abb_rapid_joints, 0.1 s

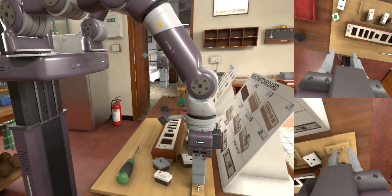R joints 6 79 1 66 0 35 -6, 558 -245 69, 0 0 -100, 0 -100 0, 32. L joints 0 25 29 108 0 18 0, 399 190 213, 1 0 -100, 0 -100 0, 47. Torso joints 868. Base. Camera 551 -662 363, -26 93 -24, 96 26 -3
T_ROB_R: MoveAbsJ [6.4,78.5,1.0,66.0,0.1,34.5,-6.3], vmax, fine, tool0;
T_ROB_R: g_MoveTo 31.9;
T_ROB_L: MoveAbsJ [0.2,24.8,28.6,107.7,0.1,18.4,-0.1], vmax, fine, tool0;
T_ROB_L: g_MoveTo 47.3;
Set_torso [867.6];
Set_base [0.0,0.0,0.0];

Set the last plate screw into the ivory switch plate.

T_ROB_R: MoveAbsJ [6.5,79.2,0.9,65.5,0.1,34.5,-6.4], vmax, fine, tool0;
Set_base [-0.1,0.1,0.0];
